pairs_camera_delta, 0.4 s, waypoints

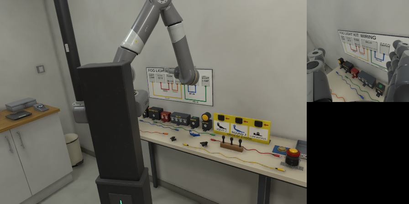R 168 -199 1387, -6 -24 97, 99 7 8, 152, tips 0 -92 176, 30 90 178, 0 90 178, -30 90 178. Base. Camera 733, -10 -94 -31

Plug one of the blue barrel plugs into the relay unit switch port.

position x=+0 y=+0 z=+0 index index_x=+0 index_y=+0 index_z=+0 middle middle_x=+0 middle_y=+0 middle_z=+0 ring ring_x=+0 ring_y=+0 ring_z=+0 | base forward=+25 left=+2 turn_left=+7.8
